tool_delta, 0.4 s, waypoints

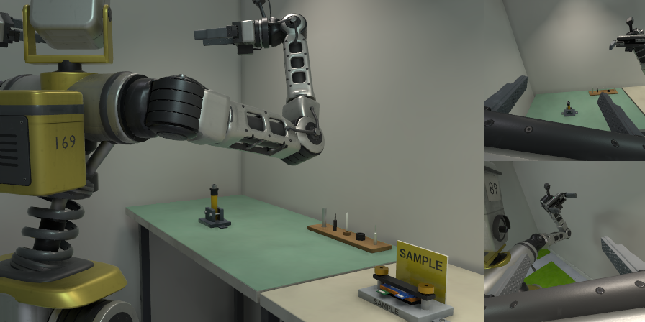R -88 -139 1218, -99 7 9, 9 0 100, 110. L -486 -160 1275, 85 8 53, 47 34 -81, 110. Base. Camera 1188, 0 12 99, 100 0 0

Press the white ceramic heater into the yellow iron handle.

R500500500500500500500 L500500500 B547505608
